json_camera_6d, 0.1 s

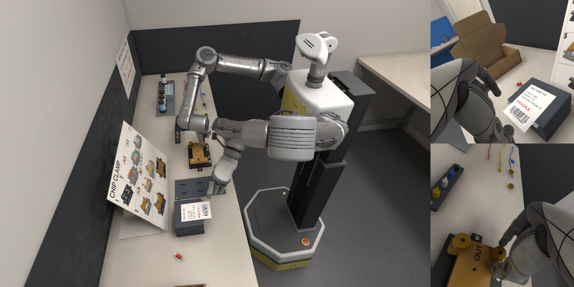R -66 -12 1258, 3 74 68, 12 -67 73, 17, tips 15 28 134, 16 74 136, 7 47 80, -11 43 71. L -14 175 891, -28 75 59, 27 -53 80, 34, tips 14 -16 125, 16 -86 127, 7 -47 80, -11 -43 71. Base. Camera 891, -2 -74 -67
{"right": {"position": [-0.066, -0.012, 1.258], "rotation": [-0.992, -0.063, 0.109, 0.123, -0.673, 0.729], "gripper": 0.017, "thumb": [0.015, 0.028, 0.134], "index": [0.016, 0.074, 0.136], "middle": [0.007, 0.047, 0.080], "ring": [-0.011, 0.043, 0.071]}, "left": {"position": [-0.014, 0.175, 0.891], "rotation": [-0.920, -0.388, 0.052, 0.270, -0.532, 0.803], "gripper": 0.034, "thumb": [0.014, -0.016, 0.125], "index": [0.016, -0.086, 0.127], "middle": [0.007, -0.047, 0.080], "ring": [-0.011, -0.043, 0.071]}, "base": [0.000, 0.000, 0.000]}

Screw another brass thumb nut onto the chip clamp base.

{"right": {"position": [-0.066, -0.012, 1.258], "rotation": [-0.992, -0.065, 0.109, 0.124, -0.674, 0.728], "gripper": 0.014, "thumb": [0.015, 0.030, 0.134], "index": [0.016, 0.070, 0.135], "middle": [0.007, 0.047, 0.080], "ring": [-0.011, 0.043, 0.071]}, "left": {"position": [-0.014, 0.174, 0.891], "rotation": [-0.920, -0.388, 0.052, 0.270, -0.531, 0.803], "gripper": 0.034, "thumb": [0.013, -0.015, 0.125], "index": [0.016, -0.085, 0.126], "middle": [0.007, -0.047, 0.080], "ring": [-0.011, -0.043, 0.070]}, "base": [0.000, 0.000, 0.000]}
